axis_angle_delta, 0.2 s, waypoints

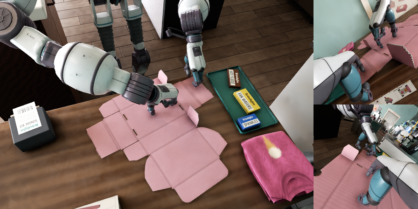R 651 -54 22, 1 1 -100, -10 99 1, 46, tips 22 12 152, 21 102 155, 8 54 91. L 563 133 2, 14 -2 -99, -98 13 -14, 25, tips 24 -27 133, 25 -89 135, 9 -54 93. Base. Camera 1097 -327 835, -48 26 -84, 42 91 4

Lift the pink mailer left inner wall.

right position: -0.1 -0.2 -2.2; rotation: -0.83 0.56 0.05 0.5; gripper: 4.6; thumb: 0.0 0.1 0.0; index: 0.0 0.2 0.0; middle: 0.0 0.0 -0.1
left position: 0.3 0.0 -0.4; gripper: 2.5; thumb: 0.0 0.0 0.0; index: 0.0 0.0 0.0; middle: 0.0 0.0 0.0
base: 0.0 0.0 0.0
